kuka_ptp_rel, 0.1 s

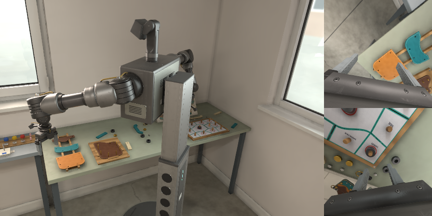R joints -25 93 -87 110 34 -13 72, 36 -577 82, 19 2 -98, -15 99 -1, 52. L joints 75 27 -97 70 -73 -8 133, 577 259 132, 0 0 -100, 0 -100 0, 110. Torso joints 840. Base. Camera -482 1143 970, 34 -85 -41, -92 -39 5

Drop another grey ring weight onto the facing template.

R: PTP_REL {A1 2.85, A2 -0.42, A3 4.38, A4 1.32, A5 -10.30, A6 -2.77, A7 3.51}
L: PTP_REL {A1 0.01, A2 0.04, A3 0.02, A4 0.16, A5 -0.03, A6 -0.06, A7 0.11}
